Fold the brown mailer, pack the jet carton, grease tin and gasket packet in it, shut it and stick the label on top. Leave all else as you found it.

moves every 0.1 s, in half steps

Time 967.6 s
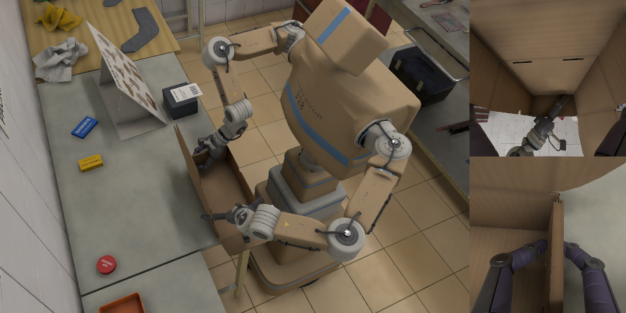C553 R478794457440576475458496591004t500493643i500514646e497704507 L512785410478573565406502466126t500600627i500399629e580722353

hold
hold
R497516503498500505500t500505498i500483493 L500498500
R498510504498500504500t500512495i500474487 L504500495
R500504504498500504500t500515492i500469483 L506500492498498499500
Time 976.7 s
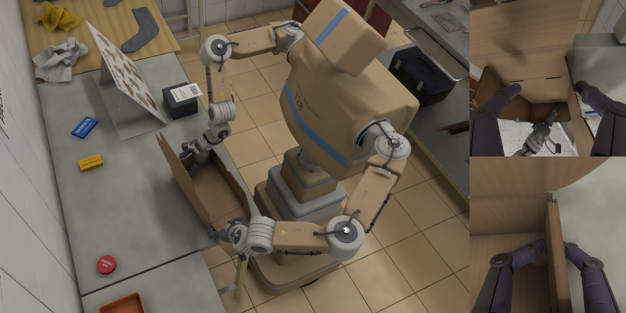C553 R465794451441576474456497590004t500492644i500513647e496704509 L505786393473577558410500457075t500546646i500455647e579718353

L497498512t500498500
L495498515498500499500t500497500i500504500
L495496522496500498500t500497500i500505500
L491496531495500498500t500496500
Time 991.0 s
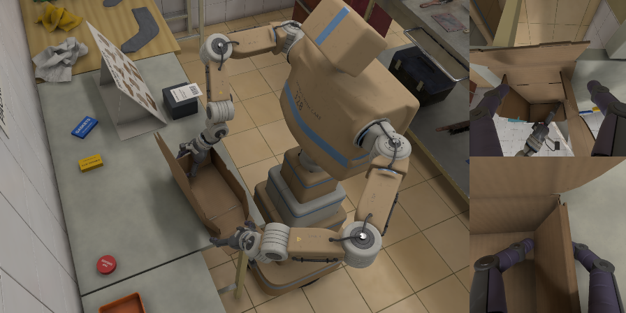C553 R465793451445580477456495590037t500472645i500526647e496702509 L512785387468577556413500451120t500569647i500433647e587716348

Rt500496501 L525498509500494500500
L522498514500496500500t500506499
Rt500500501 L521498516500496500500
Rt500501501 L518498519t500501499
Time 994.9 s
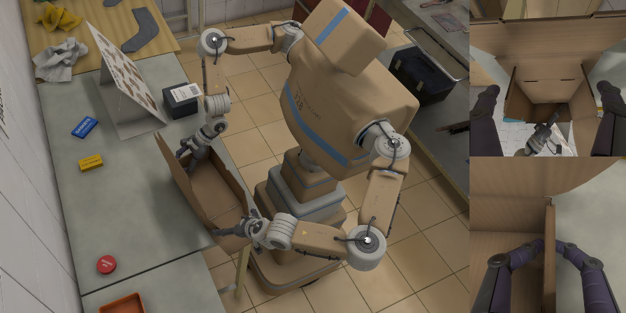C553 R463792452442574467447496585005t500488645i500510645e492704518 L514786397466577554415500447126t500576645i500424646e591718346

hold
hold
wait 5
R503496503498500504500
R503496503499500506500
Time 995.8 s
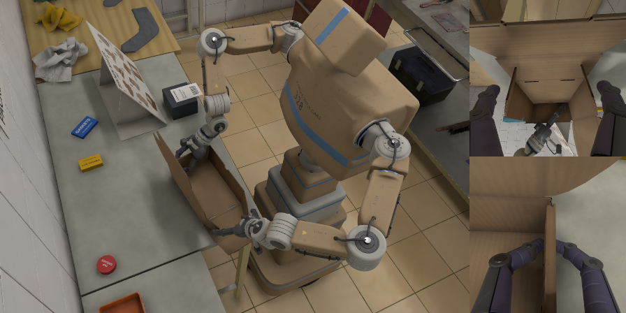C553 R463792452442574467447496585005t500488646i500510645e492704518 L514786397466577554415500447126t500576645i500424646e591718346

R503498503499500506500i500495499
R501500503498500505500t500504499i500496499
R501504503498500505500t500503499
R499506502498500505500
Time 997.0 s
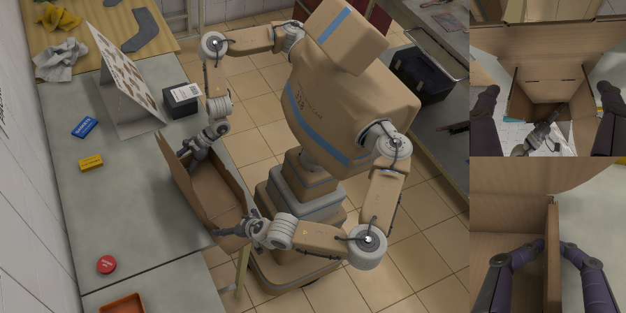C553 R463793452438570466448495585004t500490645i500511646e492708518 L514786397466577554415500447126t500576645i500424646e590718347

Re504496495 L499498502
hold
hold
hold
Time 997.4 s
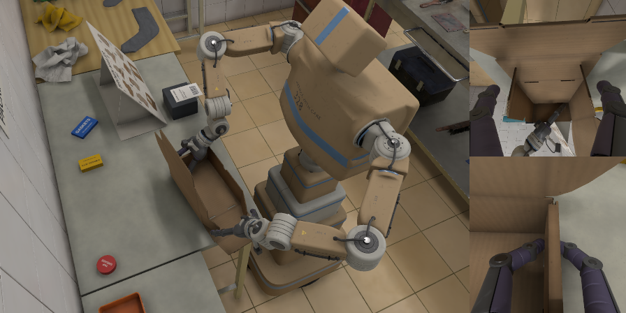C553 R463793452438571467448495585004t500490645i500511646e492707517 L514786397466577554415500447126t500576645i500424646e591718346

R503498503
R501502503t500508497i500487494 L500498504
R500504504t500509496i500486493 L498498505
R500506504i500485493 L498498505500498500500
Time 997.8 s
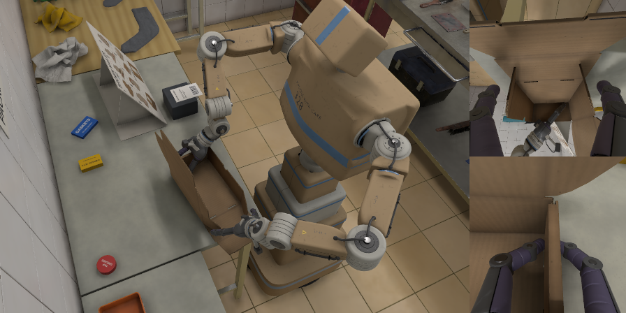C553 R463793452438571466448495585004t500490645i500511646e492707518 L514786397466577554415500447126t500576645i500424646e590718347

R500508504 L497498507
R499510506i500486494 L497496507
R499512506t500509496 L498496505500498500500
L498498504
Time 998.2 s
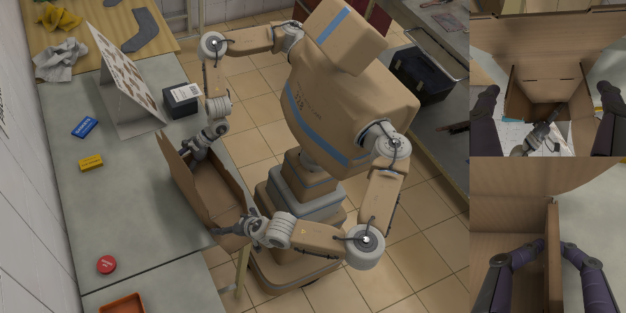C553 R463793452438571467448495585004t500490645i500510646e492707518 L513786398465577554416500446126t500576645i500424646e590718347

hold
R499512506
Lt500497501i500501500
Lt500498501i500502501
L501496503t500496501i500504501
Lt500494502i500506503
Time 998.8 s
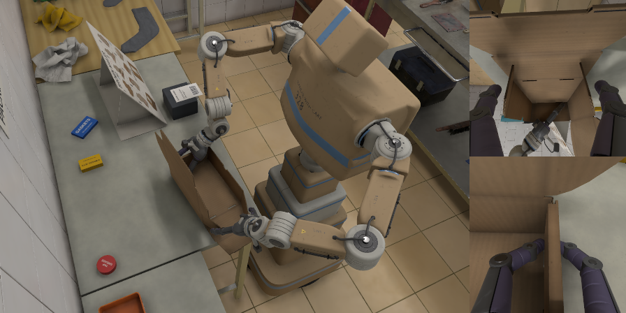C553 R463793452439572467448495585004t500490645i500510646e492707518 L513786398465577554416500446126t500573646i500427647e590718347

Lt500499501i500501501
Lt500497501i500506502
Lt500499499i500502499
Lt500498500i500503501
L498496504t500500499i500499498
Lt500498501i500503501
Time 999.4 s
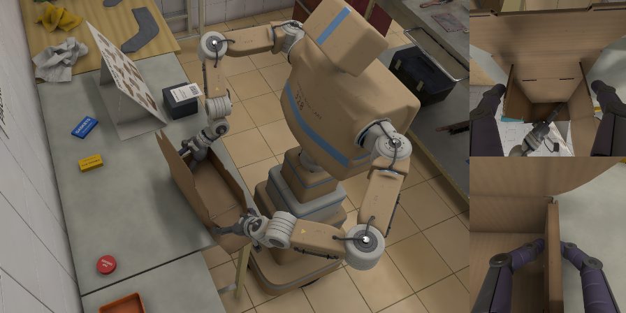C553 R463793452439572467448495585004t500490645i500510646e492707518 L513786398465577554416500446121t500569647i500432648e589718347

Lt500498500i500501499
Lt500497501i500503501
Lt500493501i500509502
Lt500489502i500517503
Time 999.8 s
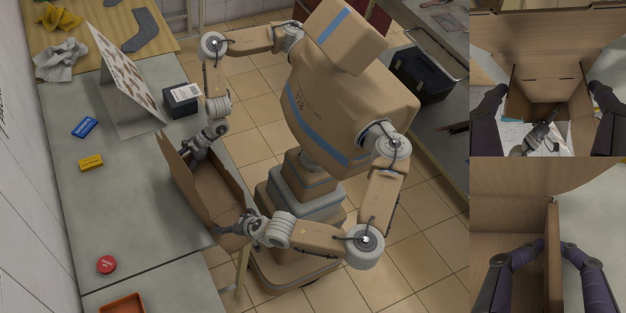C553 R463793452439572467448495585004t500490645i500510646e492707518 L513786398465577554416500446114t500565647i500435648e589718347

Lt500490501i500516502
Lt500492501i500512501
L500498504t500494500i500508500
Lt500494499i500507499
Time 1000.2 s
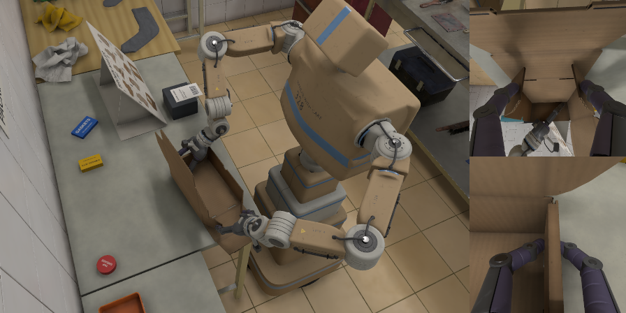C553 R463793452439572467448495585004t500490645i500510646e492707518 L513786398465577554416500445086t500554649i500451650e589718347

L499496506t500494499i500507499
Lt500495499i500506499
Lt500499499i500500499
L498498505t500498499i500502498
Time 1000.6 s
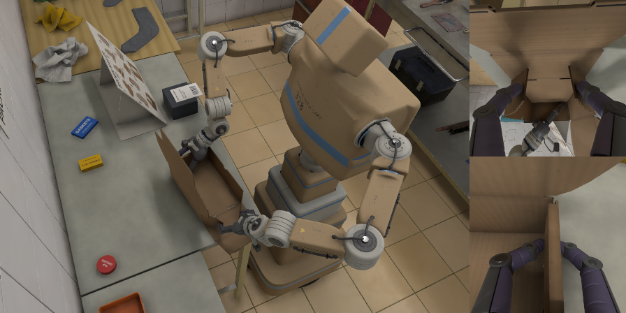C553 R463793452439572467448495585004t500490645i500510646e492707518 L512786399465577554416500445078t500549647i500456649e589718347

Lt500500501i500501500
L499498506t500498501i500502501
L499498506t500500501i500500501
L497498507t500497500i500503501
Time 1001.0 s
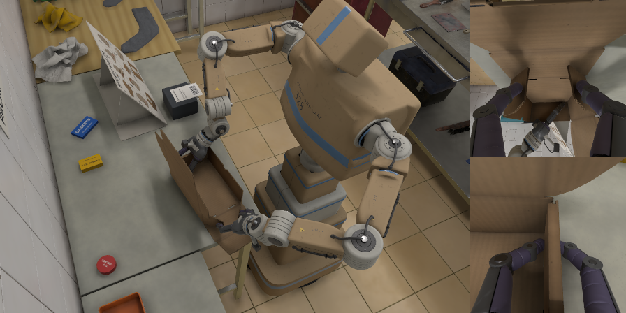C553 R463793452439572467448495585004t500490645i500510646e492707518 L512786399465577554416500445076t500549648i500456649e589718348

L497498507498500499500i500503500
L499496508t500499498i500496498
L499496508t500496498i500502497
L497498507t500492498i500509497
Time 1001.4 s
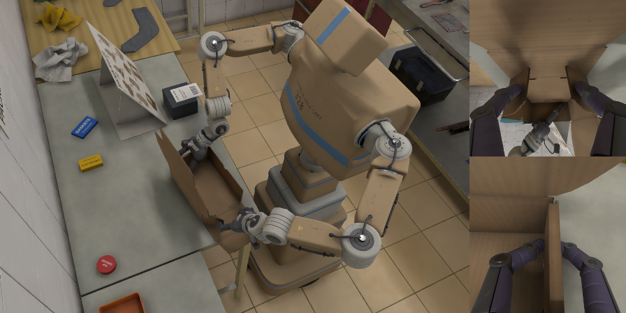C553 R463793452439572467448495585004t500490645i500510645e492707518 L511786401465577553416500446073t500546646i500456647e587718348

L497498507t500491499i500514498
L497498507t500489499i500517498
L496498509498500499500t500490499i500509499
L496498509t500495500i500502500
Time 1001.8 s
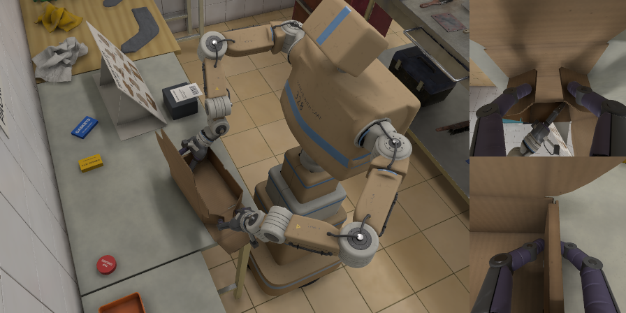C553 R463793452439572467448495585004t500490645i500510645e492707518 L510786402465577553416500445048t500534645i500470645e586718349

L494498513498500499500t500502500i500496500
L493498516498500499500t500503500i500498500
L490496522496500498500t500505500i500497500
L487496525495500498500i500497500
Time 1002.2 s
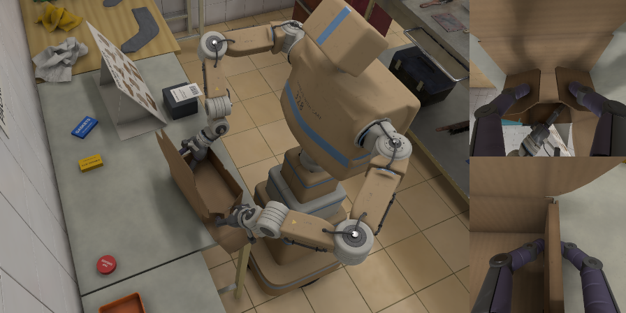C553 R463793452439572467448495585004t500490645i500510646e492707518 L509786404466579552416500445054t500537645i500467645e583718350

L486496527495500498500
L487496525495500498500i500498501
L491498516t500501501
L497498507
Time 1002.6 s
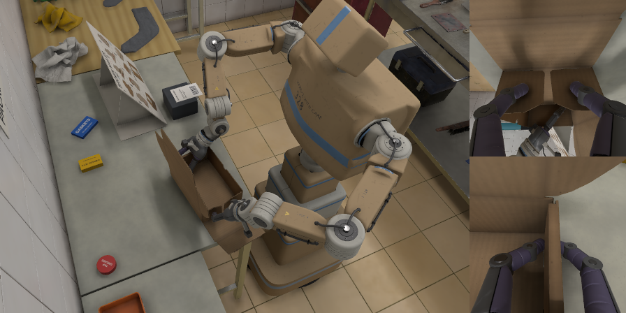C553 R462793452439572467448495585004t500490645i500510646e492707518 L506786408468581549416499445058t500539646i500465646e579717353

Lt500502500
hold
L499498506i500498500
L493498515497500497500
L489496524494500495500t500504500i500495500
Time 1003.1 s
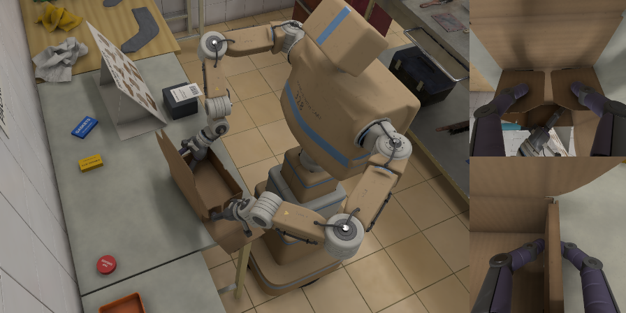C553 R462793452439572467448495585004t500490645i500511646e492707518 L506786408468581549416500445059t500540645i500465646e577717354

L484496530490500493500i500495500
L481498533488500492500t500506500i500493500
L481498533488500492500t500505500i500493500
L483498532490500493500t500508501i500489500
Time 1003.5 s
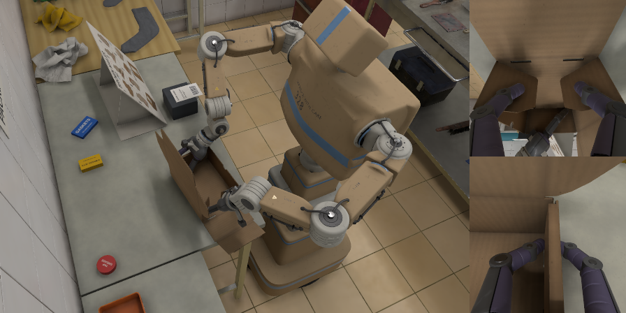C553 R462793452439572467448495585004t500490645i500510646e492707518 L502786415473587542416500445070t500546645i500459646e568714361

L486498527491500496500i500490500
L488498523491500496500t500509500i500489500
L489498519491500496500i500492500
L489498519493500497500t500507500i500492500
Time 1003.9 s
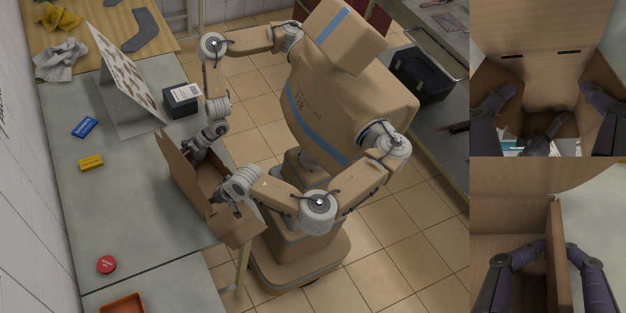C553 R462793453438571467448494585004t500491644i500511646e492708517 L500786419476590537416500446088t500553646i500449646e562712368

L490498517495500496500t500505500
L492498514495500496500
L495500511t500495500i500502500
L499500506496500498500t500488500i500512501
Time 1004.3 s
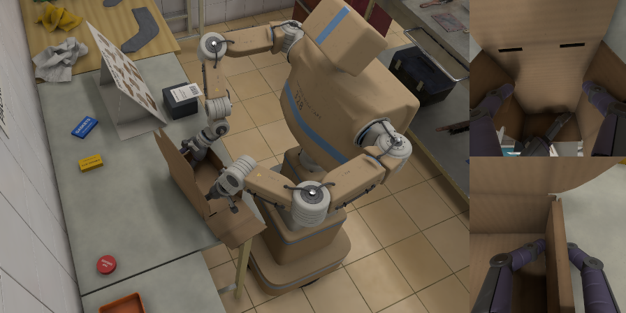C553 R462793453437570466448495585004t500491644i500512646e492708517 L497786422478592534416500445095t500555646i500444646e559711372

L508496493500500500500t500483499i500521500
L516492479t500485499i500521499
L528488462503500503500t500493500
L536486450505500504500t500502500i500502500
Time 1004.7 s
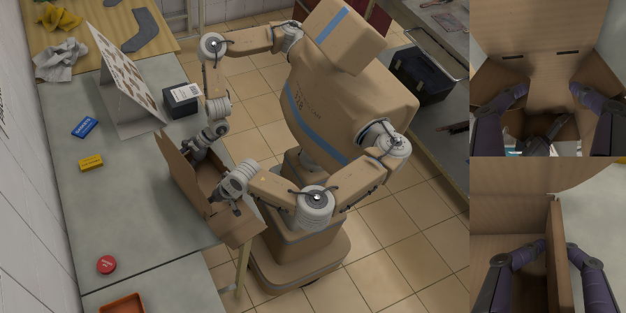C553 R462793453437570466448495585004t500491644i500512646e492708517 L500785417477591534416499445054t500537646i500466646e563711367

L541486444507500503500t500507501i500494501
L539484443507502503500t500489499i500507499
L534480448501506507500t500481497i500516497
L529476454494512508500t500481497i500519496e540480470
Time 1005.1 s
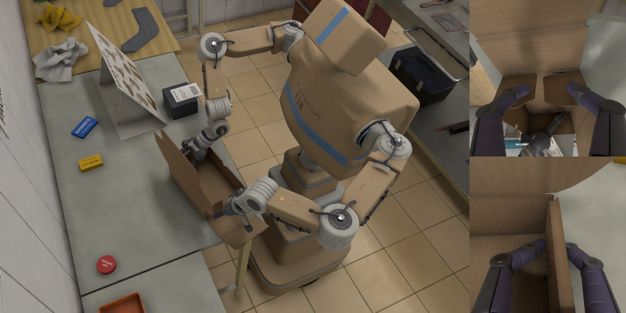C553 R462794453437570466448494585004t500491644i500512646e492708518 L507782406474589538416499446050t500534646i500468646e575711355

L522472461486520511500t500485497i500517496e528472482
L517468468481524513500t500506502i500493502e520472489
L514466469480524515500e521472487
Rt500507498i500484493 L513466471480524515500
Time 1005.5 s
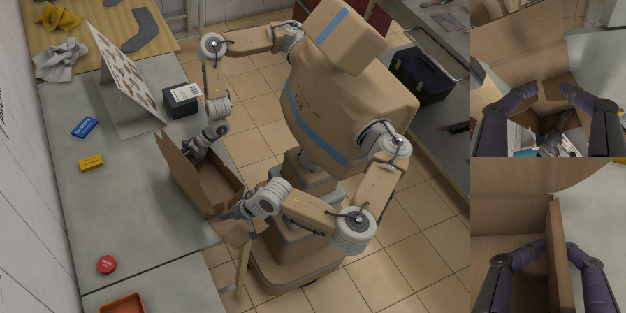C553 R462794453437570466448495585004t500491644i500512646e492708518 L512775396470590531409483462034t500526645i500476645e581705351

L513466471478526514500
L515468472478526514500i500498501
L514470473480524515500
L512468473480524515500
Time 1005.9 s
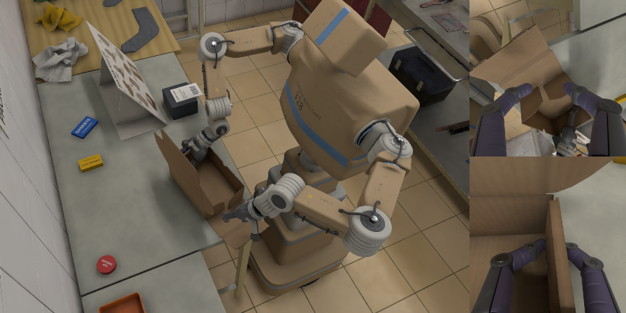C553 R462794452437570466448495585004t500491645i500512646e492708518 L515769389465591523407468484043t500530646i500471647e587700348

L512474473480526515500
L512482477478526514500
L513490480477524516500
L512498483479524517500
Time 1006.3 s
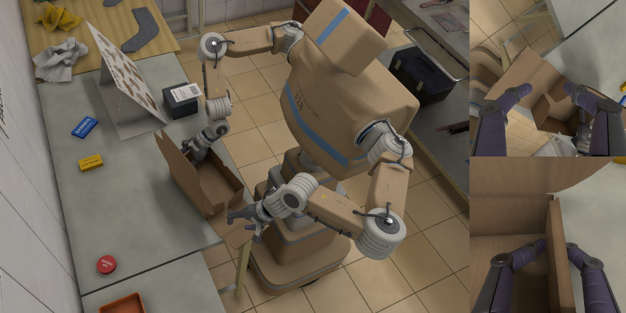C553 R462794452437570466448495585004t500492645i500512646e492708518 L517765383458589516411456508043t500530646i500471647e594698346

L511504485480526515500
L511508485480526515500
L512510488480524515500
L512510488480524515500
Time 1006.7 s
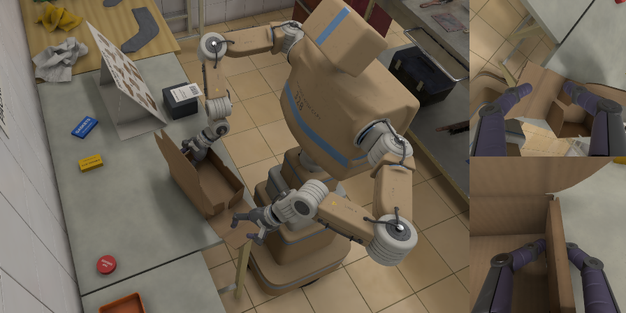C553 R462794452437570466448495585004t500492645i500512646e492708518 L519767380451586512419449529043t500530646i500471647e600700343

L511508485480524515500
L511508485480524515500
L510508487479524517500
L512508488479526517500
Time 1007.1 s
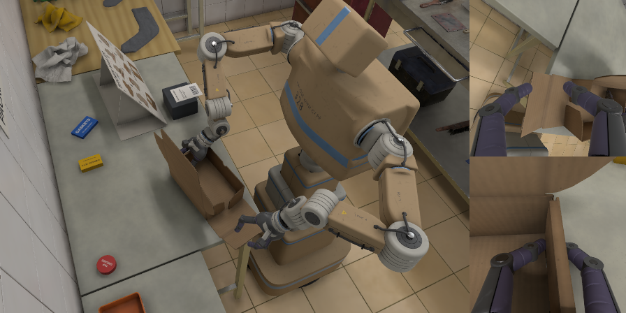C553 R462794452437570466448495585004t500492645i500512646e492708518 L522769376442581509435447554043t500530646i500471647e608704341

L512508488480524515500
L510508487483522514500
L507506490486516511500
L504502495490510507500
